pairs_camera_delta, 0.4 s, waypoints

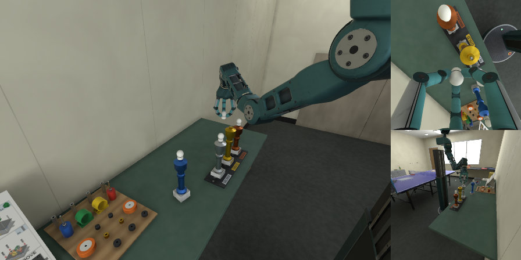R 151 -86 981, 1 88 48, -9 48 -87, 22, tips 0 -19 152, 18 10 152, -17 10 152. Base. Camera 697, 1 -88 -47

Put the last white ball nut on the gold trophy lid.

position x=+23 y=+20 z=-21 rotation rx=-0.5 ry=+1.6 rz=+1.6 grip=-15 thumb thumb_x=+0 thumb_y=+19 thumb_z=-10 index index_x=-25 index_y=-12 index_z=-14 middle middle_x=+25 middle_y=-10 middle_z=-14 | base forward=+0 left=+0 turn_left=+0.0
